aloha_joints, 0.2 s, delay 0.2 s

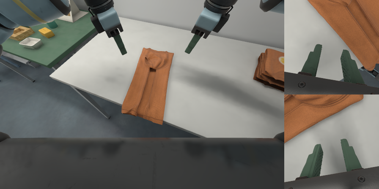R joints 143 40 -92 97 -79 91 -1, 554 -185 945, 12 7 -99, 85 -52 6, 34. L joints 130 27 -75 90 -81 95 -1, 548 77 943, 2 -22 -97, -92 -39 7, 36. Torso joints 284. Base. Head 0 60. Camera 216 -1 1167, 50 0 -87, 0 -100 0
[2.261, 0.468, -1.311, 1.573, -1.412, 1.654, -0.024, 0.33, 2.489, 0.693, -1.607, 1.695, -1.373, 1.581, -0.015, 0.31, 0.284, 0.000, 0.000, 0.000, 0.000, 1.052]

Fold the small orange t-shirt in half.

[2.261, 0.465, -1.311, 1.572, -1.412, 1.654, -0.024, 0.33, 2.488, 0.694, -1.607, 1.695, -1.374, 1.581, -0.016, 0.31, 0.284, 0.043, 0.039, -0.132, 0.000, 1.051]
